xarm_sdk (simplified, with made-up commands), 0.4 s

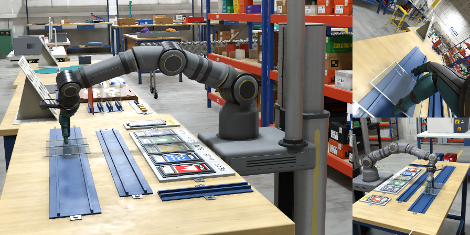R 616 -77 24, 2 -1 -100, -1 -100 1, 81, tips 13 -11 103, 18 88 105, 3 89 105. Base. Camera 648 1628 423, -22 -95 -20, -97 23 -2
arm.set_servo_cartesian([616.2, -77.5, 23.6, 179.7, -1.1, -0.8])
arm.set_gripper_position(850)
arm.move_thumb(13.0, -10.8, 103.2)
arm.move_index(17.8, 87.6, 104.8)
arm.move_middle(3.4, 89.2, 105.4)
base.move(0.0, 0.0, 0.0)

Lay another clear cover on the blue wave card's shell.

arm.set_servo_cartesian([615.8, -76.0, 10.2, 179.6, -1.1, -0.8])
arm.move_thumb(13.1, -10.9, 103.4)
arm.move_index(17.7, 88.3, 104.4)
arm.move_middle(3.5, 90.1, 105.2)
base.move(-0.1, -0.1, 0.0)
